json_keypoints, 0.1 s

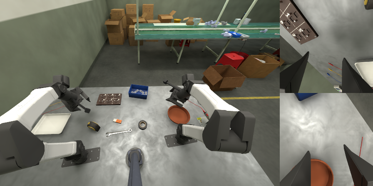R 332 -297 117, 44 6 -90, 73 -60 31, 75. L 337 297 120, 45 2 -89, -56 78 -27, 75. Camera -82 -13 644, 66 -11 -74, -16 -99 0
{"right": {"points": [280.2, -304.4, 224.8, 297.6, -268.5, 102.1, 367.4, -325.6, 132.0]}, "left": {"points": [283.1, 295.0, 226.8, 310.2, 333.9, 106.8, 363.9, 259.9, 132.5]}}

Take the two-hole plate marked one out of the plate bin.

{"right": {"points": [280.2, -304.1, 224.2, 296.9, -268.7, 101.2, 367.5, -324.6, 131.4]}}
